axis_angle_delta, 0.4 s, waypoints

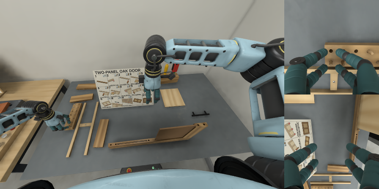R 409 -76 307, 0 0 -100, -100 0 0, 56, tips 19 -36 131, 19 36 131, -19 36 131, -19 -36 131. L 415 475 54, 0 0 -100, 100 -1 0, 14, tips 19 15 131, 19 -15 131, -19 -16 131, -19 15 131. Base. Camera 129 -6 667, 62 -7 -78, -10 -99 0

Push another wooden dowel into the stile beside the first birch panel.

right position: 0.0 0.0 0.0; rotation: 0.99 0.10 0.06 0.1; gripper: 5.6; thumb: 0.0 0.0 0.0; index: 0.0 0.0 0.0; middle: 0.0 0.0 0.0; ring: 0.0 0.0 0.0
left position: 0.0 0.0 -1.6; rotation: 0.05 -0.21 0.98 0.2; gripper: 1.4; index: 0.0 0.0 0.0; middle: 0.0 0.0 0.0; ring: 0.0 0.0 0.0
base: 0.0 0.0 0.0
